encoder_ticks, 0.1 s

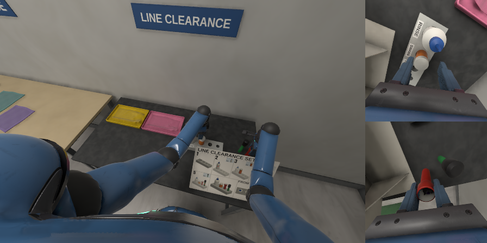R joints 10 23 81 0 -104 84, 566 -305 994, 1 0 -100, 100 -7 1, 35. L joints -20 35 61 -1 -94 -55, 613 24 992, 4 0 -100, 97 26 4, 56. Torso joints 830. Base. Camera 103 17 1750, 60 15 -78, 24 -97 0
2164,2310,2974,2045,864,3003,35,1822,2447,2741,2041,978,1419,56,830,0,0,2048

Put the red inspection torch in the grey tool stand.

2097,2295,3020,2045,832,3099,30,1860,2404,2871,2035,914,1380,56,830,0,0,2048
